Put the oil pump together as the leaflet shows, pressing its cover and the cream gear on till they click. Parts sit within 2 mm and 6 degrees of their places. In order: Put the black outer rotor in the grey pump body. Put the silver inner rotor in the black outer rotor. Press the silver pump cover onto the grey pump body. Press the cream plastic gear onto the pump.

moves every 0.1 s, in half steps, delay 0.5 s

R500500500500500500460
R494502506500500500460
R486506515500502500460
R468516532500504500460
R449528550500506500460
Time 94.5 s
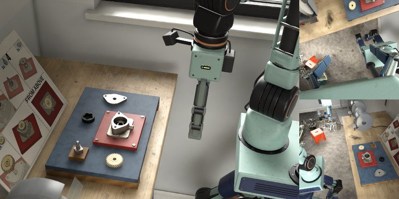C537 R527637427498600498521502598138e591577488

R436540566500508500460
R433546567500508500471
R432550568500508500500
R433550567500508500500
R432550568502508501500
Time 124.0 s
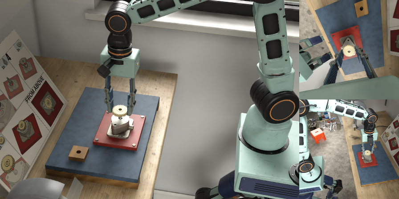C537 R481681489499600500402499522045e563580480

R500508500
R500510500
R500512500
R500514500
R500514500
R500514500e494502491
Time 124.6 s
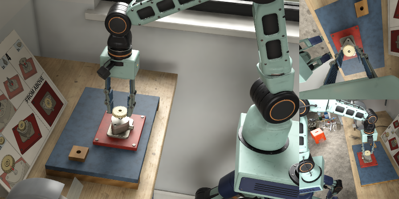C537 R481682489499600500402499522045e563580479

R500514500
R500518500
R500520500
hold
hold
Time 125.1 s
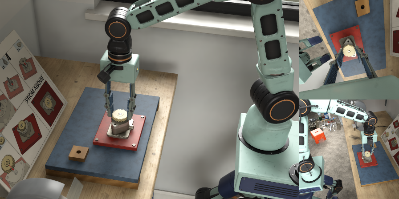C537 R481685489499600500402499522045e561581479

hold
R500516500
R500518500
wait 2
R500512500
R500504500
R500498500
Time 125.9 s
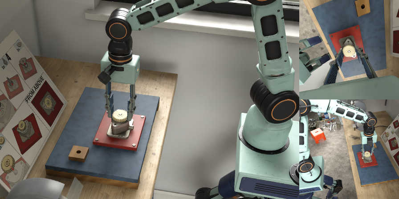C537 R481685489499600500402499521044e561581478

R500494500
hold
hold
R500496500500500500517
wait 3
R500500500
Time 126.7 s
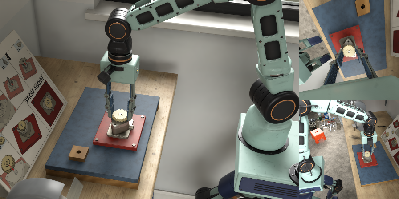C537 R481685489499600500402499522044e561581478

hold
R500496500
R500486500
R500466500
R498442499
R498422499
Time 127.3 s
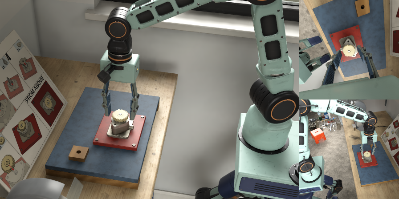C537 R481684489499600500402499522062e561581478

R498408499
R500416500
R499436502
R499460502
R500484500
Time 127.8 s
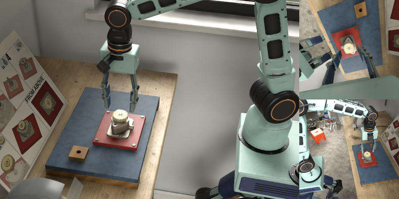C537 R481677489499600500402499522062e564580479

hold
hold
hold
hold
hold
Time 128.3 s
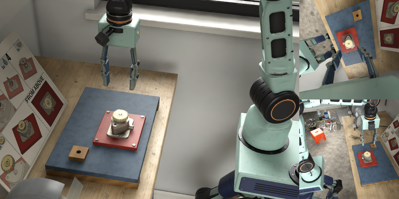C537 R481657489499600500402499522062e568579480

hold
hold
hold
hold
hold
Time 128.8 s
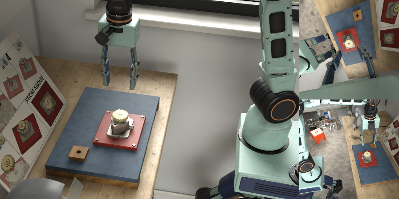C537 R481657489499600500402499522062e568579480

hold
hold
hold
hold
hold
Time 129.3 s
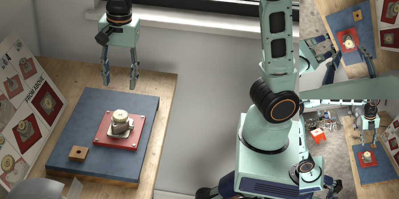C537 R481657489499600500402499522062e568579480

done
